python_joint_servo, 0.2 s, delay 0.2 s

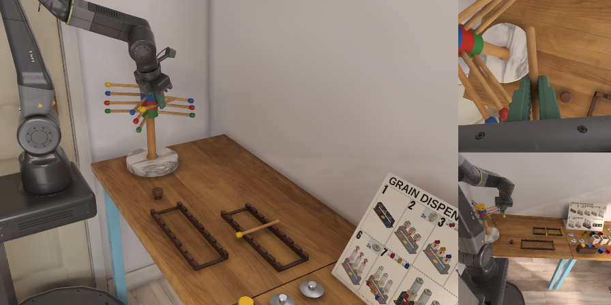R joints 11 5 105 22 56 -40, 417 -56 302, 32 26 -91, 35 -92 -14, 9. Torso joints 484. Camera -113 -1326 800, 48 76 -44, 85 -52 2
arm.servo_j([0.185, 0.090, 1.824, 0.392, 0.982, -0.699])
arm.gripper.move(0.009)
torso.move(0.484)

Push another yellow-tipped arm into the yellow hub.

arm.servo_j([0.159, 0.141, 1.727, 0.467, 1.193, -1.058])
arm.gripper.move(0.000)
